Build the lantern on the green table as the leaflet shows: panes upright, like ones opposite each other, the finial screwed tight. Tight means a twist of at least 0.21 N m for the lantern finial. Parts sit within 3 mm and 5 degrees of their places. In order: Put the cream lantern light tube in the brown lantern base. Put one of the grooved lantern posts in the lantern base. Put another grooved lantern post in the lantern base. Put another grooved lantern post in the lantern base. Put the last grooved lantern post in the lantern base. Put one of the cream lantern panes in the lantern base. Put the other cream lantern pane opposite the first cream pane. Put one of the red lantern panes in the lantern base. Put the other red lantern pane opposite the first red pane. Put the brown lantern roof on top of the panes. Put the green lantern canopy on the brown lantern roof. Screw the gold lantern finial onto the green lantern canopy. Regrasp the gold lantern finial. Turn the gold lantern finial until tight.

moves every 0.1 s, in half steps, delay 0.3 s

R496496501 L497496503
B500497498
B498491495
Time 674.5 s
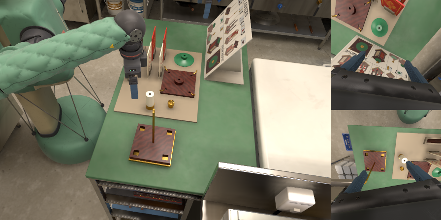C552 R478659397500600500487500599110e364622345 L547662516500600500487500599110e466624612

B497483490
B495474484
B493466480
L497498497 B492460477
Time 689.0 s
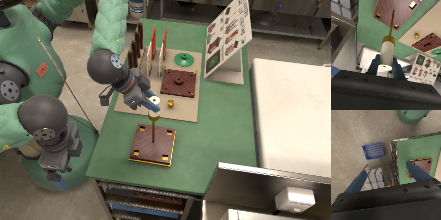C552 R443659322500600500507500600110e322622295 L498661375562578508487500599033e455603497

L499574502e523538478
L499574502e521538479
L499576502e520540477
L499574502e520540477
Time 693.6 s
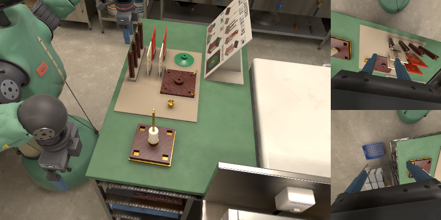C552 R443659322500600500507500600110e321622294 L469662460504600499512500599050e459620584

L499536502
L497518503
L497508505
hold
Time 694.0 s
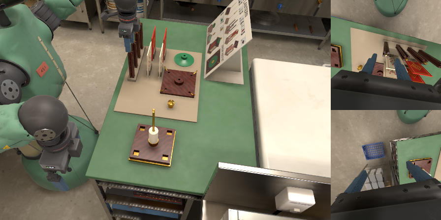C552 R444659322500600500507500600110e321622294 L469676464500600501514499599050e461628590

hold
L498498501
hold
hold
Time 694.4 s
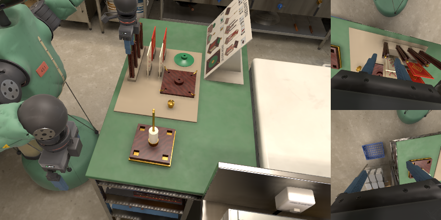C552 R443659322500600500507500600110e321622294 L468678465500600500514499599050e462629590

L499506502
L499516502
L499528502498500501500
L499538502498500501482
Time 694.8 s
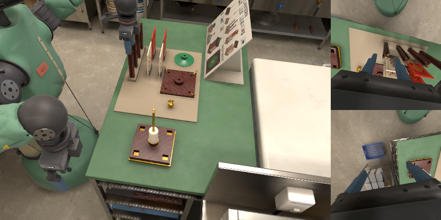C552 R443659322500600500507500600110e321622294 L468679464500600501514499599050e462629590

L499544502
L498542501e513518494
L496532501e509512495
L496522501
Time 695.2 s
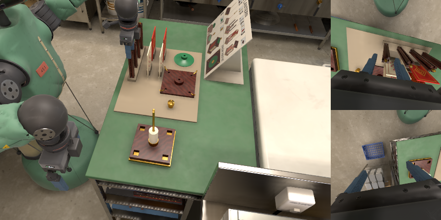C552 R443659322500600500507500600110e321622294 L469686464500600500514500599037e463632590

hold
hold
L499498502500500500468
hold
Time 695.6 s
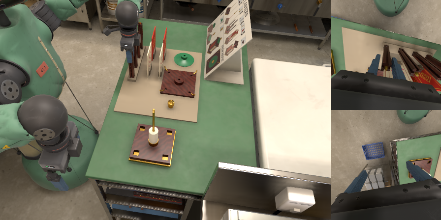C552 R443659322500600500507500600110e321622294 L468692464500600500514500599032e464635590

hold
hold
hold
hold
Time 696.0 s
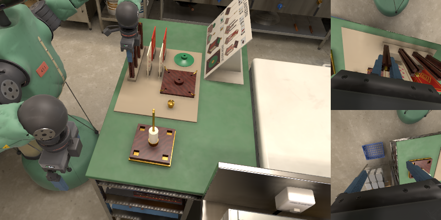C552 R443659322500600500507500600110e321622294 L469692464500600500514500599019e465635590

L499484502
L498468501
L502450493
L509442481
L523454458e514478450
L534476433e528484427
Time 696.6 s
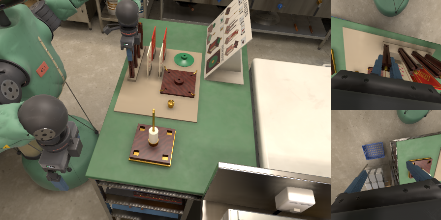C552 R444659322500600500507500600110e321622294 L469690464500600500514500599020e464634590

L543492416e535492410
L549494408e537498401
L551494405e536502397
L550494403e533502394
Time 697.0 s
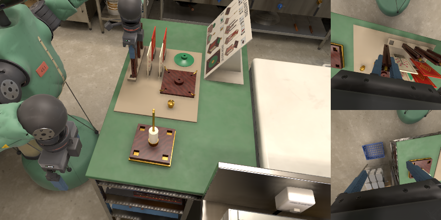C552 R443659322500600500507500600110e321622294 L475681453499600500514500599020e468629576

L550494403e528504393
L551494401e525508390
L551494401499502498500e523512389
L550494403e517512390
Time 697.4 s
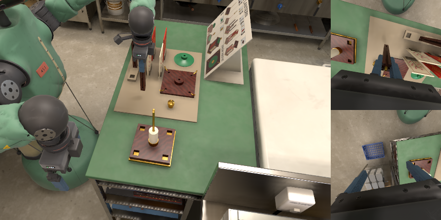C552 R444659322500600500507500600110e321622294 L484680435499600501514500599020e473628560

L551494405e512514388
L552494403e508516383
L550494401e503520380
L545492399e498520375
